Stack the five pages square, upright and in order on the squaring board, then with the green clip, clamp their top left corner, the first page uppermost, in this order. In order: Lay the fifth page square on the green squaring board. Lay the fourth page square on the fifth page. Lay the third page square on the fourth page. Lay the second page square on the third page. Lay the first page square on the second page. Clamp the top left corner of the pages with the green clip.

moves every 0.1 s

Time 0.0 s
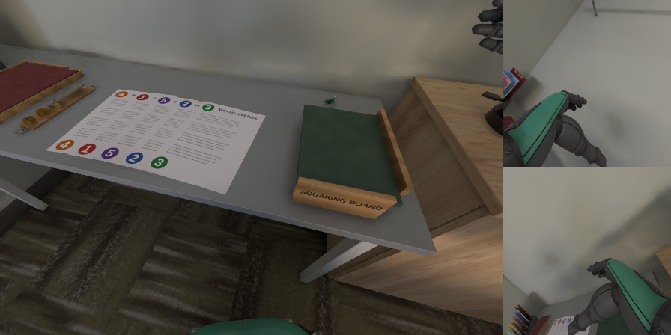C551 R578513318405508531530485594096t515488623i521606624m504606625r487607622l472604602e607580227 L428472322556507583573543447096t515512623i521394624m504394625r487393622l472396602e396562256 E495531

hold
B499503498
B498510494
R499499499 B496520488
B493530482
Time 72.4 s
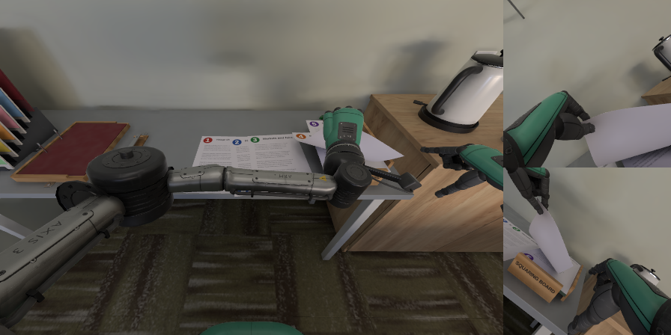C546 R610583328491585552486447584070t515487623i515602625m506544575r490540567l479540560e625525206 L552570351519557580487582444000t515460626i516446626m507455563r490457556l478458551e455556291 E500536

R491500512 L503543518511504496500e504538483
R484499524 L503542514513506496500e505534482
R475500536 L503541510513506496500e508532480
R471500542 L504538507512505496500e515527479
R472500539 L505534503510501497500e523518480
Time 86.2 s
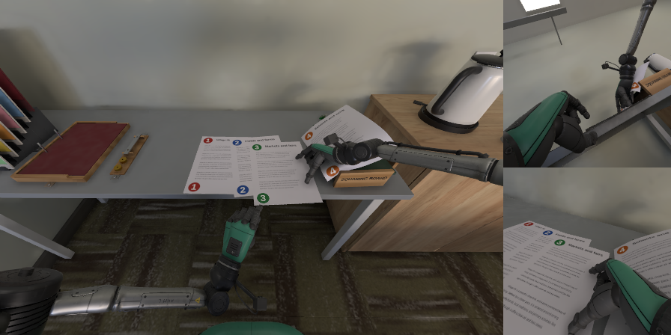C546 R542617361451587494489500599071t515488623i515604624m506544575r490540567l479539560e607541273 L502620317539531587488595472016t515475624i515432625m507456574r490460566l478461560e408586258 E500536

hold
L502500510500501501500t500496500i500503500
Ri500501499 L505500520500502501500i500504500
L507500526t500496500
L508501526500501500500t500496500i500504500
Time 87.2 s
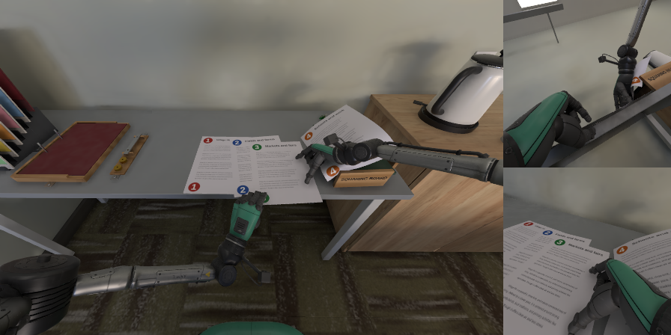C546 R542617361451587494489500599071t515488623i515605624m506544575r490540567l479538560e607541274 L505620330541531586487595472002t515466624i516441625m507456574r490460566l478461560e413586263 E500536

Rl501501500 Lt500496500i501505500
Lt500496500i501504500
Lt500496500i500505500
Lt500496500i500504500
L501500500t500496500i501505499
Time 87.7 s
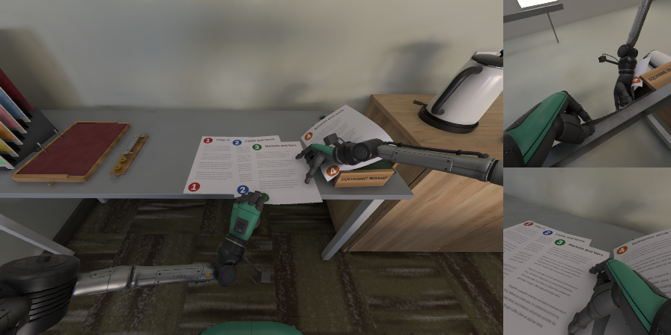C546 R542617361451587494489500599071t515488623i515605624m506544575r490540567l480539560e608541274 L505620330541531586487595472000t515461625i516446626m507456574r490460566l478461560e413586263 E500536

Ri500503498 Lt500494500i501506498
Rl499500500 Lt500493499i501506498
Ri500504498 Lt500496498i500504499
Lt501491496i501509497m500500499r500500499l500499499
Ri500505497 Lt501487495i502513495m500500497r500500497l501500497
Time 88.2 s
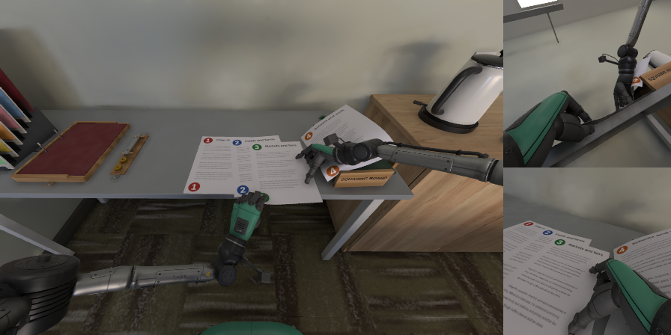C546 R542617361451587494489500599072t515488623i515605624m506544575r490540567l479539560e608541274 L505620330541531586487595472000t515461625i516447626m507456574r490460566l478461560e413586263 E500536

Lt501485495i502514495l501499497
L501501500t501485495m500500497r500500497
Ri500506497 Lm500500497r500500497l501500498
Ri500506497 Lm500500497r500500497l500500498
Ri500506497 Lm500500497r500500497l500500498
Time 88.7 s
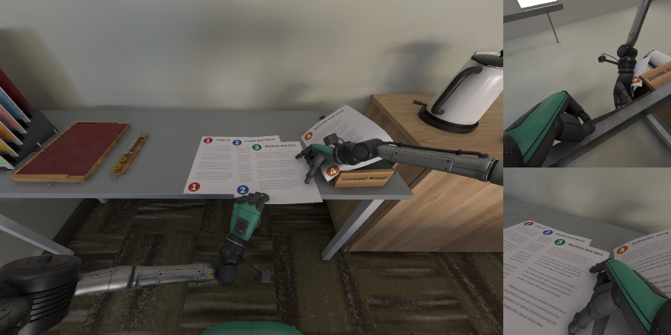C546 R542617361451587494489501599072t515488623i515606623m506544575r490540567l479539560e607541274 L506620330541531586487595472000t516460625i516448626m507456569r490460562l479460556e413586263 E500536

Rl501500500 Lm500500497r500500497l500500498
Ri500505497 Lm500500497l500499498
R502497499 Lt500487495i502513495m500500497r500499498l500499498
R502489499 Lt500487496i502512496m500500497l500499498
R503475497500501501500i500502499e508486493 L499496501499500501500m500499498r500499498
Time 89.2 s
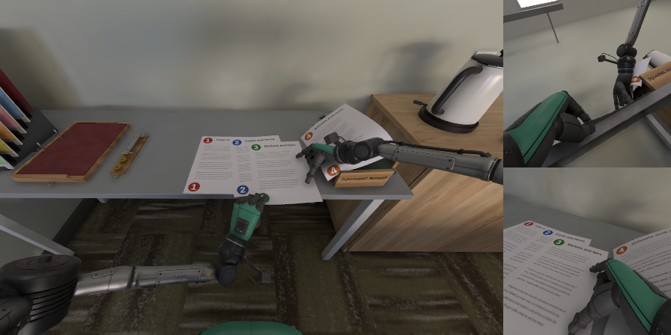C546 R542616361451587493489501599073t515488623i515608623m506544575r490540567l479539560e608540273 L506620330541531586487595472000t517461625i517448626m507456564r490459558l479459552e413586263 E500536

R505461494502500499500i500499500e512479488 L496488501498500501500i502512496r499499499l500499499e491492504
R510454487504500496500i500498501e517476480 L493478503496499502500r499499499
R516455480506500493500 L490466506492498504500i502512496r499498499
R522459473508500491500 L489458509488497505500
R525462468510500490500 L489453511486496506500
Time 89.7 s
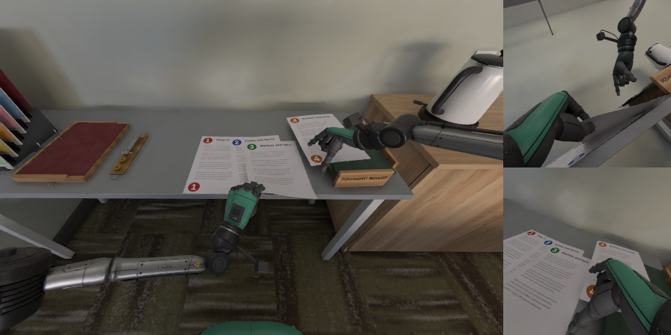C546 R549595354459591501489494599072t515488623i515605624m506544575r490540567l479539560e617530261 L502608333536542583483591461000t516460625i516448626m507455563r490457556l478458551e404579263 E500536

R527467466512501490500 L492453513487497506500e481475508
R529472464514502491500 L497452517489498506500e489473515
R530478465515502492500 L503453522490498505500e498475519
R532484467515502492500 L507453526492499503500e505476522
R536491473514502493500 L510454528493499503500e509476524
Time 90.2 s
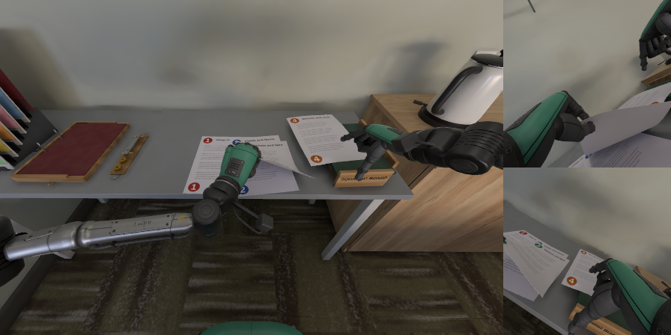C546 R564581337474593526490470595072t515488623i515606624m506544575r490540567l479539560e627534231 L501584342529560574478580444000t516460625i516448626m507455563r490457556l478458551e399566271 E500536

R542498480512502494500 L510455529494499503500t499488496e512474525
R548502486510501494500 L511454529494499503500e514472525
R552505489508501494500 L511454529493500502500e515470524
R554504491507501494500 L512453527494500502500e516469521
R554504491507501495500 L513452523495501502500e516468519
